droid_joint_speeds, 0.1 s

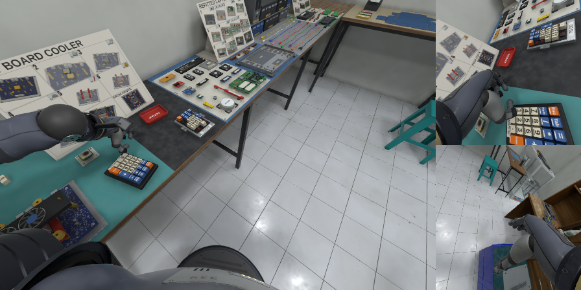R joints 88 146 -77 110 -99 66 -156, 109 -700 1008, 0 0 -100, 53 -85 0, 96, tips 15 -12 123, 21 106 124, 4 106 125, -13 107 122, -28 104 102. L joints 119 92 -124 137 53 -68 64, 418 353 910, 0 0 -100, -98 -19 0, 12, tips 18 -28 106, 18 -66 107, 6 -43 75, -10 -40 66, -22 -39 60. Torso joints 632. Base. Camera 124 12 1336, 61 10 -78, 16 -99 0

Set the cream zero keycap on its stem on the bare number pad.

[-0.01, 0.00, 0.01, 0.00, 0.00, 0.01, 0.00, 0.00, 0.000, 0.000, 0.000, 0.000, 0.000, 0.000, 0.000, 0.000, 0.000, 0.000, 0.000, 0.000, 0.000, 0.000, 0.000, -0.98, 1.02, 1.12, -0.36, 1.28, 0.77, -2.50, 0.88, 0.000, 0.000, 0.000, 0.000, 0.000, 0.000, 0.000, 0.000, 0.000, 0.000, 0.000, 0.000, 0.000, 0.000, 0.000, -0.003, 0.000, 0.000, 0.00]
